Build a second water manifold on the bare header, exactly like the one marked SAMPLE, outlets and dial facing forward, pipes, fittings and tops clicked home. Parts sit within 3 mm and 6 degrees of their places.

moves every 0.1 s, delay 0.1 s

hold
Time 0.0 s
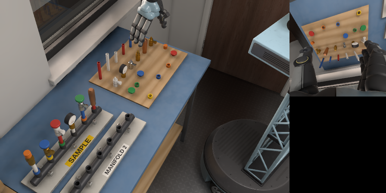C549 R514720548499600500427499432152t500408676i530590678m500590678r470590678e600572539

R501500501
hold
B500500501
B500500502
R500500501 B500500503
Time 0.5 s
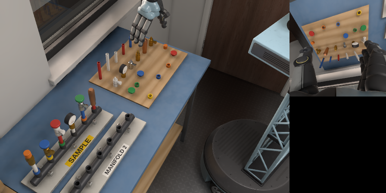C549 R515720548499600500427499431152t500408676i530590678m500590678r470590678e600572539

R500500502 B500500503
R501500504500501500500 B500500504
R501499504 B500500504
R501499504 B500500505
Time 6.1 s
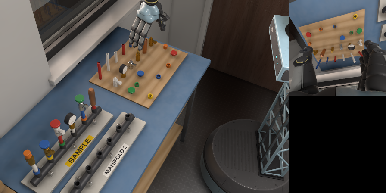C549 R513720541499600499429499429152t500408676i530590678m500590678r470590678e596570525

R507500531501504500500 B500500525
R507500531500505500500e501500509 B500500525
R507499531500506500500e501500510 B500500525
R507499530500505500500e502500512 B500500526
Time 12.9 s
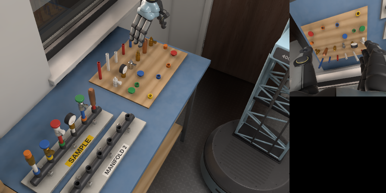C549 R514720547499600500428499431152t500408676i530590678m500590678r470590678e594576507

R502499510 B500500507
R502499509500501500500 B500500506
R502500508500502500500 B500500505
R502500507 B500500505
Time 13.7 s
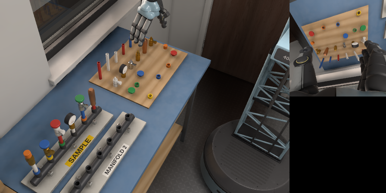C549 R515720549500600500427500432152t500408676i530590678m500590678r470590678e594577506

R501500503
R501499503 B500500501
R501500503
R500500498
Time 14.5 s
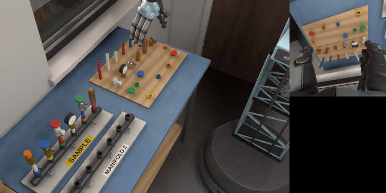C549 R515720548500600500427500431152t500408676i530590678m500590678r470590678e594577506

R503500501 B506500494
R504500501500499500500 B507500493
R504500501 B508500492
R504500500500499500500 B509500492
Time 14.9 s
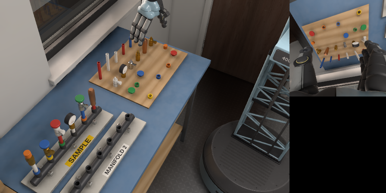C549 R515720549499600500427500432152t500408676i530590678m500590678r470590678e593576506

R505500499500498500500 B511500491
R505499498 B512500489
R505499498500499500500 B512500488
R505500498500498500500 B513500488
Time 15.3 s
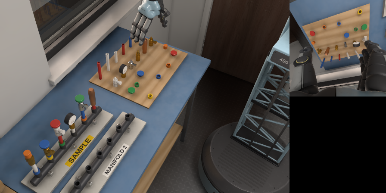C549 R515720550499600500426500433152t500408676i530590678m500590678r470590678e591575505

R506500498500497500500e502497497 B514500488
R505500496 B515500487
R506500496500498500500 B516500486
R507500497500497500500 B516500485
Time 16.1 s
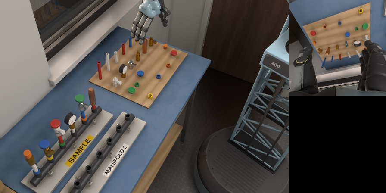C549 R516720552499600500426499433152t500408676i530590678m500590678r470590678e586571502

R506500494500498500500 B517500485
R506500495500498500500 B517500485
R506500495500497500500 B517500485
R506500495500497500500 B516500485
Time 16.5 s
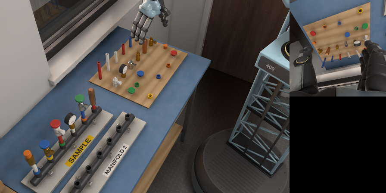C549 R516720551499600500425499433152t500408676i530590678m500590678r470590678e582570500

R505499495500497500500 B516500485
R506500495500497500500 B516500486
R505500494500497499500 B515500487
R504500494500497499500 B514500487
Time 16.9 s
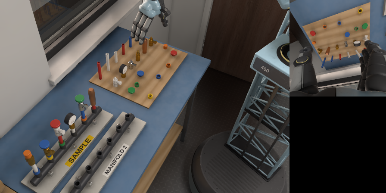C549 R516720551499600500426499433152t500408676i530590678m500590678r470590678e580568499

R504500494499497500500 B514500487
R504500494 B513500488
R504500494500498500500 B512500490
R503499494500497500500 B511500491
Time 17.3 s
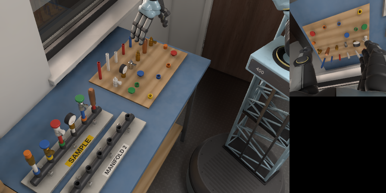C549 R516720550499600500426499433152t500408676i530590678m500590678r470590678e577567498

R502499494 B510500491
R502500496500498500500 B508500492
R502500496 B507500494
R501500495500499500500 B507500495
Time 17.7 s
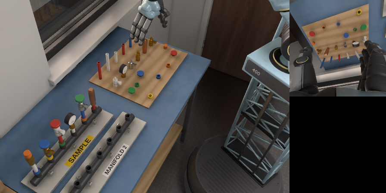C549 R515720549499600500426499432152t500408676i530590678m500590678r470590678e576566497

R500500495500499500500 B506500496
R500500496500498500500 B504500496
R501500498
R500500498
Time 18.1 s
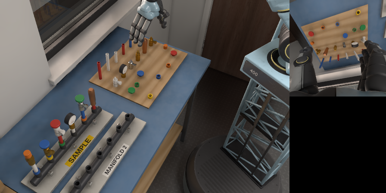C549 R515720548499600500427499432152t500408676i530590678m500590678r470590678e575566496

R499500497
R498500497
hold
hold
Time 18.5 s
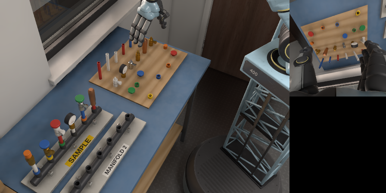C549 R514720547499600500427499432152t500408676i530590678m500590678r470590678e574566496

hold
Ri500503499r500503499
Ri500513494r500513494
Ri500520490r500520490
Ri500528483r500528483
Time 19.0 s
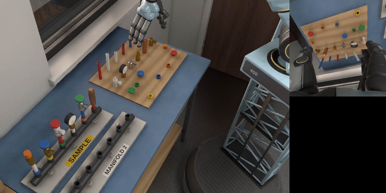C549 R514720547499600500427499432152t500408676i530601673m500590678r470601673e574566496

Ri500522485r500522485
Ri500512490r500512490
Ri500506494r500506494
Ri500504496r500504496
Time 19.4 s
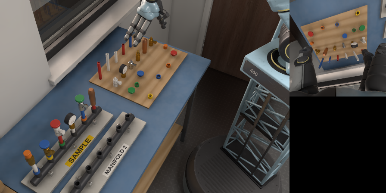C549 R514720547499600500427499432152t500407676i530619662m500590678r470619662e575566496

Ri500505495r500505495
R496497499500501500500t500504500m500496500
R491492497500502500500t500507500m500493500
R481493495500504500500t500510500m500490500
R471501493500506500500t500511499m500490499
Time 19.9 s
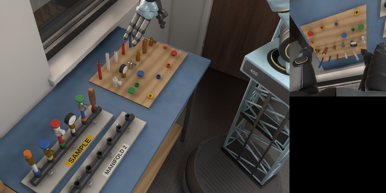C549 R511718546499600500425499433148t500413676i530619662m500584679r470619662e573566494

R462510490499508501500t500510499m500490499
R456515489499509501500t500508500m500490500
R454517488500510501500t500506500m500490500
R452517487500510501500t500506500m500489500
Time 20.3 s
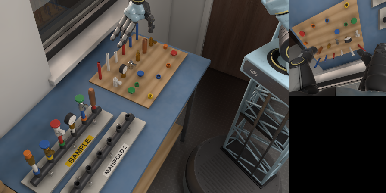C549 R494723542499600499418498443124t500424676i530619662m500572678r470619662e562575492

R452518487500510502500t500507500m500489500
R453518488500510502500t500508500m500488500
R453517488500510502500t500508499m500488500
R454518489500509502500t500508500m500488500
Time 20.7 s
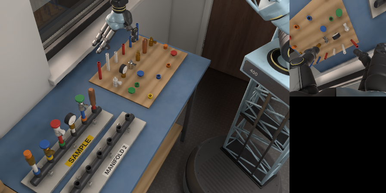C549 R473730536498600499410497457103t500431676i530619662m500558678r470619662e549588488

R459519490499508502500t500508500m500489500e475532492
R464520491500508502500t500509500m500489500e478531493
R472520492500506502500t500510500m500488500e483526496
R480521495500504501500t500510500m500488500e486523499
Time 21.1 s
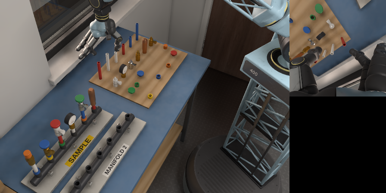C549 R456739531496600498405496469081t500440676i530619662m500545678r470619662e539602485

R488519498500503501500t500509500m500488500
R493517499t500509500m500488500
R497510500t500510500m500490500
R500504500t500512500m500495500
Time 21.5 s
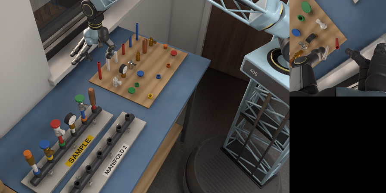C549 R451747530496600498404496472056t500451676i530619662m500530678r470619662e535609486

Rt500512500m500497500
Rt500512500
Rt500512500
Rt500503499i500505495m500494499
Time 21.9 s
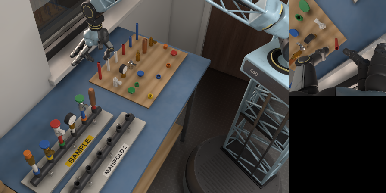C549 R451747530495600498404495472039t500463676i530619662m500526678r470619662e535608486

Rt500501500m500499500
R500502500t500503500
R500508500t500505500
R500513501t500505500
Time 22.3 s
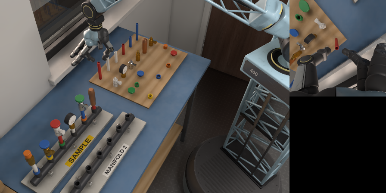C549 R451748530495600498404495472033t500468676i530619662m500524678r470619662e535609486

R501516501t500509498i500504497m500487496r500504497
R501516501t500502500i500505496m500501500r500505496
R501514501
R500509500i500503497r500503497
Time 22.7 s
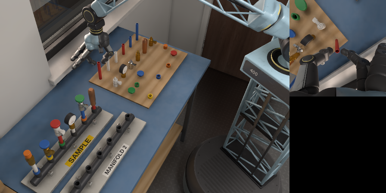C549 R451755531496600498404495472023t500474675i530622659m500520677r470623659e533614487

R500504500
Ri500502498
Ri500504496r500504497
hold
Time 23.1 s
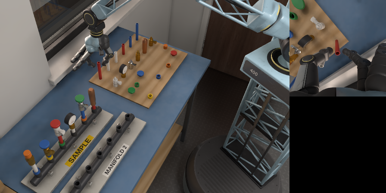C549 R451757531495600498404495472029t500473676i530622660m500525678r470622660e533614487

R500500500t500503500i500503497m500498500r500502498
R500501500t500505500m500496500
R501502500
R501502500t500505500m500496500
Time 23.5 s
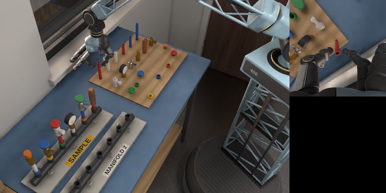C549 R451757531495600498404495472024t500476676i530621660m500523678r470625657e533615487

Rt500505500m500496500
Rt500505500m500496500
Rt500505500m500496500
Rt500505500m500496500
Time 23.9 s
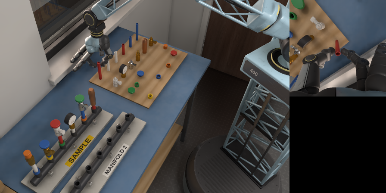C549 R451758531495600498404495472014t500481676i530621660m500519678r470624657e533615488

R500497500t500502499m500497499
R500492500t500512494i500501499m500480491r500496504
R500487500t500522489i500497502m500464481r500493506
R500484500t500528485i500494505m500458475r500493506
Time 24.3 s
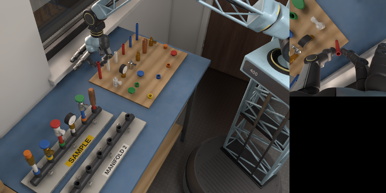C549 R451755531495600498404495472010t500483675i530620661m500517677r470623659e534613487

R500485500t500526486i500493505r500492506
R500487500t500527486i500495504r500492506
R500491500i500496503r500492506
R500495500i500494504r500492505
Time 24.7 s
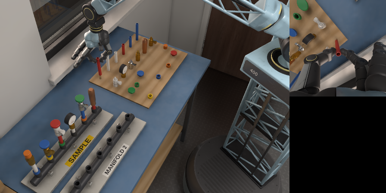C549 R451749531495600498404495472008t500484675i530612668m500516677r470613666e535609487

Ri500497502r500492505
hold
Ri500499501r500493504
R500496499
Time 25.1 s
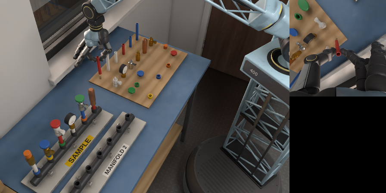C549 R451749531495600498404495472008t500484675i530608670m500516677r470605672e535609487

R500487499
R501476498i500501500r500496502
R501466496
R501458492
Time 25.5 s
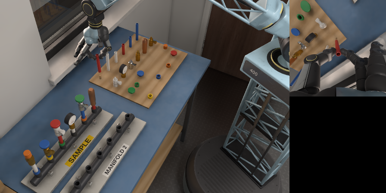C549 R452742530495600498404495472008t500484675i530607671m500516677r470599675e538603485

R502453485e514473483
R502452477
R503455469r500498500
R504460463500500500500
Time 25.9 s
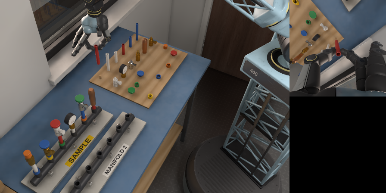C549 R452721522495600499404494472008t500484675i530607671m500516677r470598675e546590477

R504467457
R504472453r500499501
R504479450
R505485448
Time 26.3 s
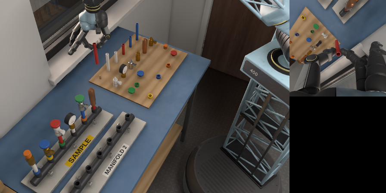C549 R454707503494600499404494472008t500484675i530607671m500516677r470596676e553580466

R506489446500500500500
R506493445
R505496445
R505498445e509495472
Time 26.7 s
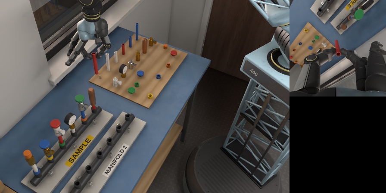C549 R457703480494600499404494472008t500484675i530607671m500516677r470595677e559575454

R505500445499500500500e509496472
R505500444
R505501445
R506504446500499500500
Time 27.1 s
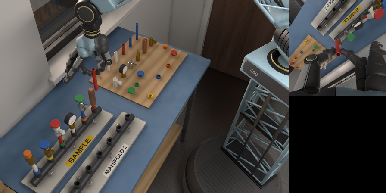C549 R459703455494600498404493472008t500484675i530607671m500516677r470595677e563574442

R506508446
R505512447
R504517448499500501500
R505522451
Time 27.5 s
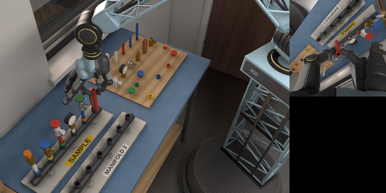C549 R462707432493600498404493472008t500484675i530607671m500516677r470595677e565576432

R505529455
R504534462
R503538472
R502537481500500501500
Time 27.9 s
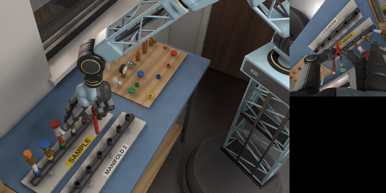C549 R464721413493600498404493472008t500484675i530607671m500516677r470595677e561584423

R501533489e491518487
R501528494
R500521497
R500514500
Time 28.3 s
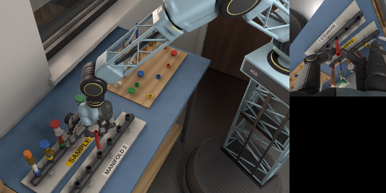C549 R465735409493600498404492472008t500484675i530607671m500516677r470595677e558591418

R500507500
hold
hold
hold
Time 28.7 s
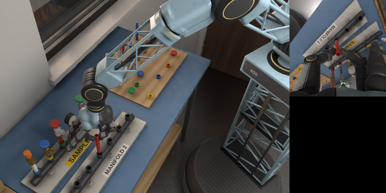C549 R464737409492600498404492472008t500484675i530607671m500516677r470595677e557592418

hold
R501504500
R501507499
R500508499
R499506500
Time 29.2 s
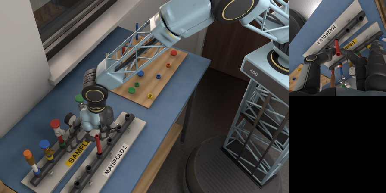C549 R465739409492600498404492472008t500484675i530607671m500516677r470595677e556593418

R500506501
R500507500
R500509500
R500510500
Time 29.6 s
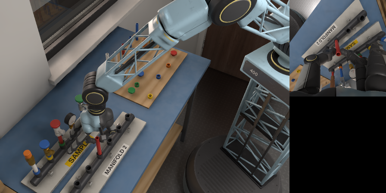C549 R465743408492600498404492472008t500484675i530607671m500516677r470595677e555595418

R500510500
R500509500
R500507500
R500506500
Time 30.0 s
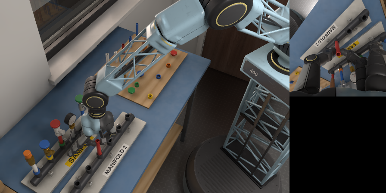C549 R464747409492600498404492472008t500484674i530607671m500516677r470595677e553597418

R501509500
R501512500
Rt500525488
Rt500526487
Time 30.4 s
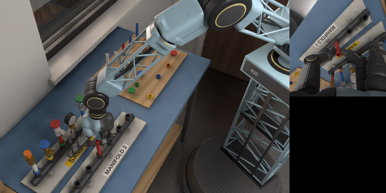C549 R465747409492600498404491472008t500485674i530607671m500516677r470595677e553597418

hold
hold
R500504500
R500499500
R500498500
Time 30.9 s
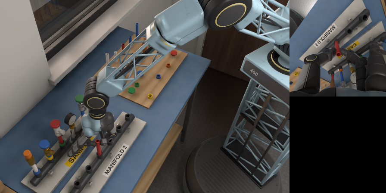C549 R464747409492600498404492472008t500485674i530607671m500516677r470595677e553597418

R501497500
hold
R500497500
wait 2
R501499500t500514494m500478490
R501500500t500501500i500501500m500499500
Rt500499500m500501500
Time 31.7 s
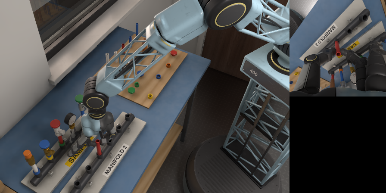C549 R465747409492600498404492472010t500484675i530607671m500517677r470595677e553597418

R500501500
Rt500499499i500500501m500499499
R500499500i500500501m500500499
R501491500t500495500i500501500m500504500r500502499
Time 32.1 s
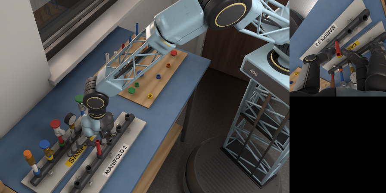C549 R465747409492600498404492472013t500482675i530606671m500519677r470595677e553597418

R501481500t500490500i500508495m500508500r500515491
R500470503t500491501i500513490r500521488
R500465509i500511491m500504501r500520487
R499464522i500510492r500516489
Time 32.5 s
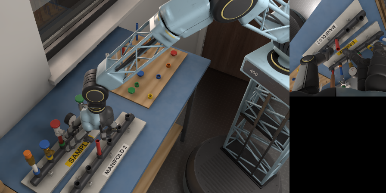C549 R464735410492600498404492472029t500474675i530616664m500526677r470615665e557590420

R500467535i500508493r500506495
R499475546r500504497
R499485550500500499500r500505496e500488524
R499493552r500505496e497493524
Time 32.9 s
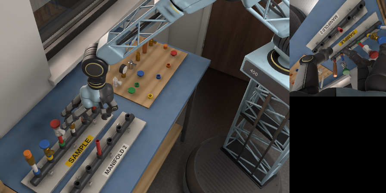C549 R464724429492600498404492472030t500473675i530624658m500526678r470620662e560582430

R499498553i500501499r500505496
R500501554
R499502553500500499500r500502498
R499504553r500502498
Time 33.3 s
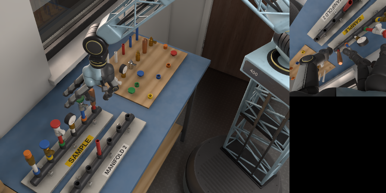C549 R463724452493600498404492471030t500473675i530624657m500526678r470623659e557580442

R499506553
R499506553r500503497
R499506553
R499506553501501499500
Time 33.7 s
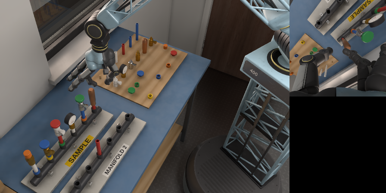C549 R463727475493600498404493471030t500473675i530624657m500526678r470622659e553582455

R500506553
R500506553
R499506553e492509527
R499506553e492510527
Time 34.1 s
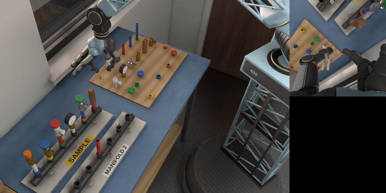C549 R462729499494600498404494472030t500473675i530624657m500526678r470622659e549586467

R499507552e492511528
R499506553500500500500
R500507553
R499509552
